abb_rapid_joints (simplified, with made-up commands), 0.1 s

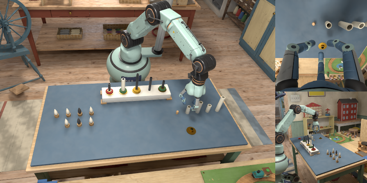R joints -24 28 74 -4 69 -35, 511 226 139, -1 1 -100, 50 86 0, 38, tips 0 -27 146, 23 14 146, -23 13 147. Torso joints 162. Base. Camera 1190 -202 913, -71 16 -69, 16 99 6
MoveAbsJ [-23.9,27.6,73.5,-4.2,69.2,-34.8], v10, fine, tool0;
g_MoveTo 37.9;
Set_thumb [0.0,-27.0,146.5];
Set_index [23.3,13.6,146.4];
Set_middle [-23.5,13.2,146.5];
Set_torso [162.1];
Set_base [0.0,0.0,0.0];

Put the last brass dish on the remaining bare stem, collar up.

MoveAbsJ [-22.6,37.4,61.1,-4.1,71.0,-36.3], v500, fine, tool0;
Set_thumb [0.0,-27.6,146.5];
Set_index [23.5,13.6,146.3];
Set_middle [-24.1,13.5,146.7];
